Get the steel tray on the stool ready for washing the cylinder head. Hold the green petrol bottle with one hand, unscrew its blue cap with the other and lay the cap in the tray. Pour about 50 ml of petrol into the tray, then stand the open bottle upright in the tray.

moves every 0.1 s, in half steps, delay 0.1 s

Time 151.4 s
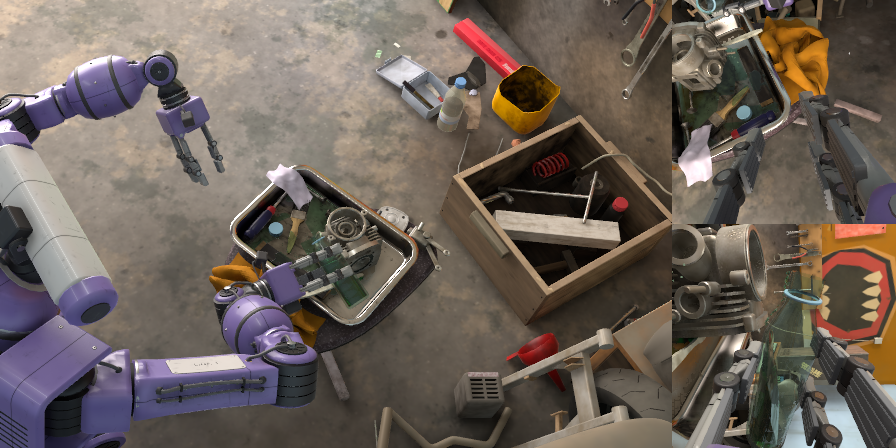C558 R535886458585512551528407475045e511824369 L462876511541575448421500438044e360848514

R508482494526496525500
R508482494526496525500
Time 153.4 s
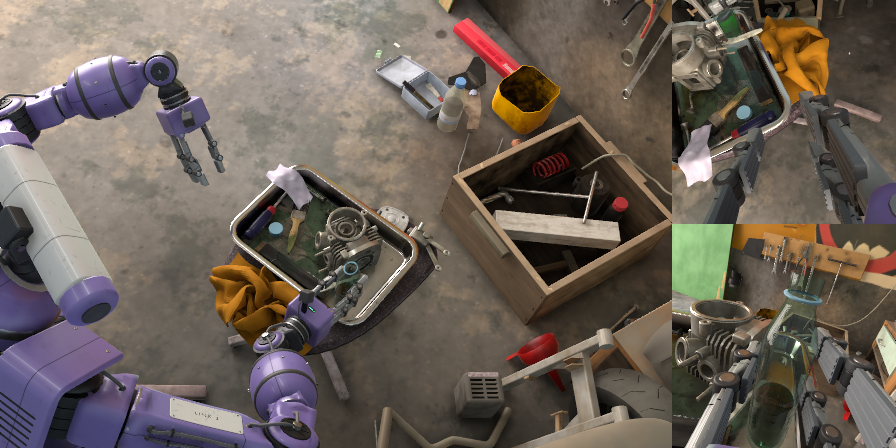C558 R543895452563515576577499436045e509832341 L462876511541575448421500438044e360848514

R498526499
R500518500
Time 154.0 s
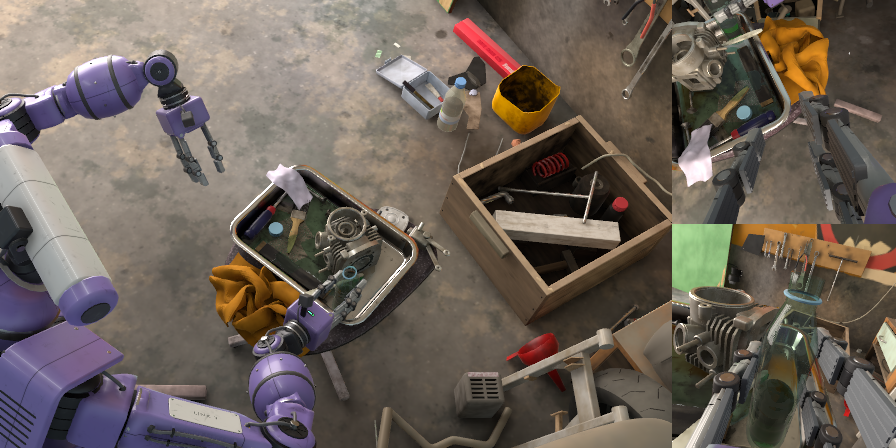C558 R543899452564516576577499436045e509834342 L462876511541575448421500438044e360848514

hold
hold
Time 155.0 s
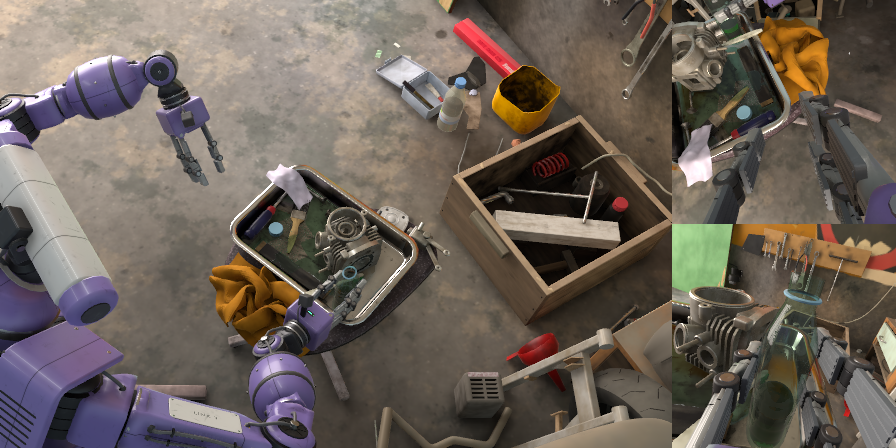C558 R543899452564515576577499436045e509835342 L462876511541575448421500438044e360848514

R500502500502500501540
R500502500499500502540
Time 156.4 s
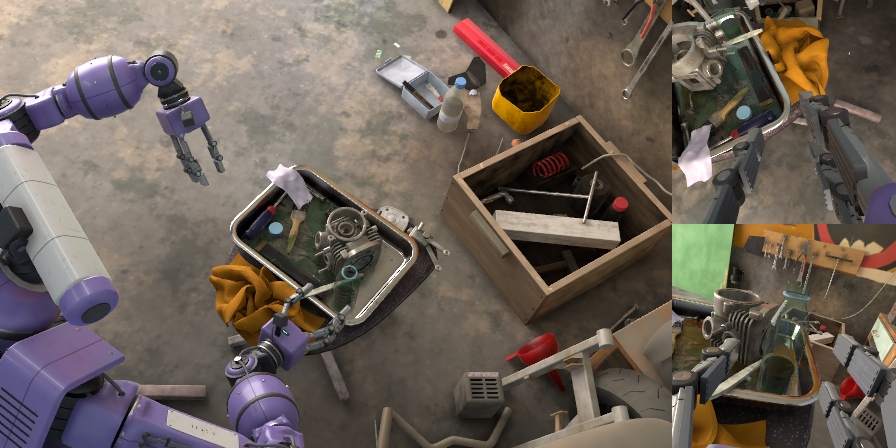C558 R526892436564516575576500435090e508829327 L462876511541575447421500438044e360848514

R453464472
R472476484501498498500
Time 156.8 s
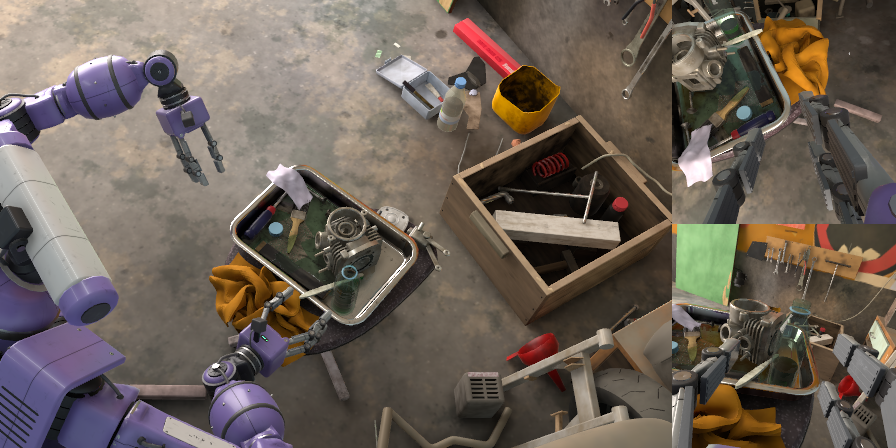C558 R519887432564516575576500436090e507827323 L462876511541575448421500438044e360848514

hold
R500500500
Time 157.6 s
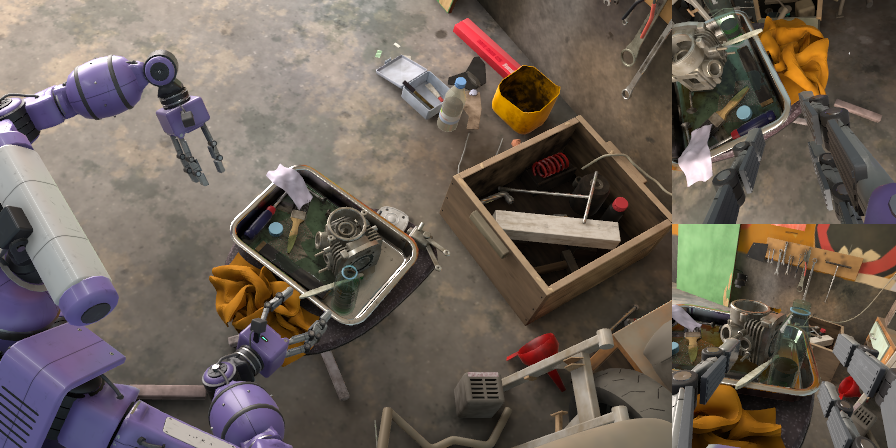C558 R519887432563516576577500436090e507827323 L462876511541575448421500438044e360848514

hold
hold
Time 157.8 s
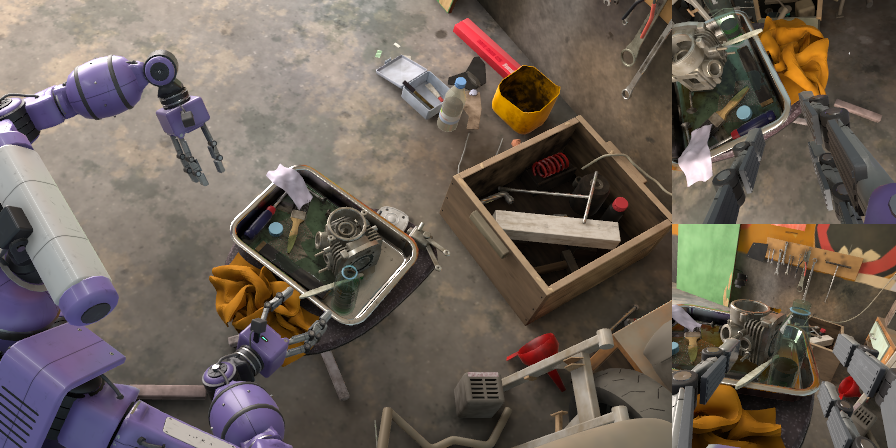C558 R519887432563516576577500436090e507827323 L462876511541575448421500438044e360848514

hold
hold
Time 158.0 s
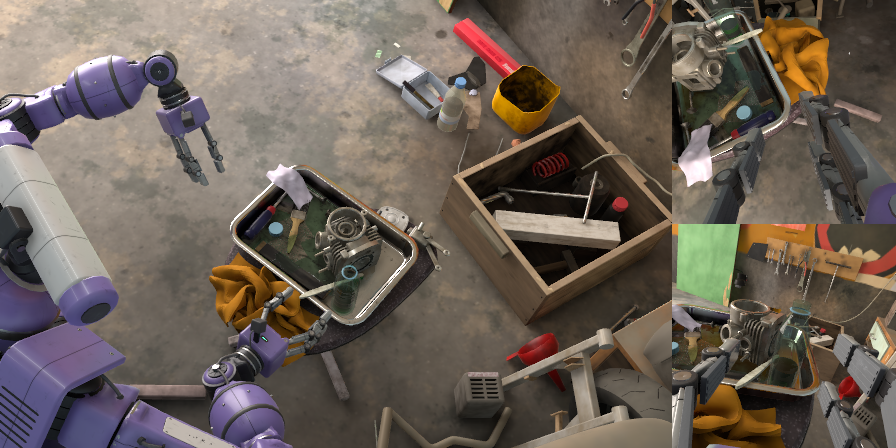C558 R519887432563516576577500436090e507827323 L462876511541575448421500438044e360848514

hold
hold
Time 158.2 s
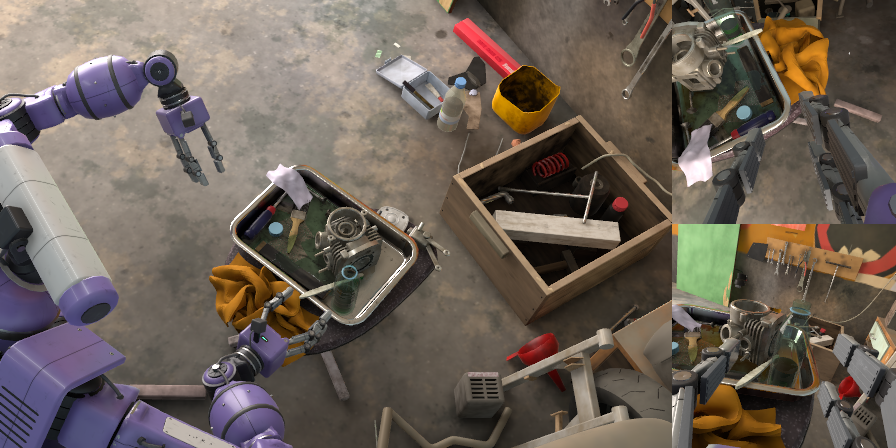C558 R519887432563516576577500436090e507827323 L462876511541575448421500438044e360848514

done
